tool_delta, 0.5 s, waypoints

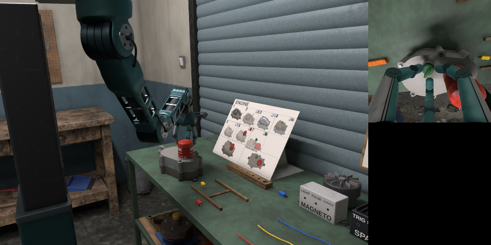R -7 401 1253, -1 100 5, -23 5 -97, 29, tips 0 -24 152, 19 11 152, -19 11 152. Base. Camera 520, -1 24 97, 100 5 0

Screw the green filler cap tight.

R500500491500500492503t500499500i502501501m499501500 B500500500
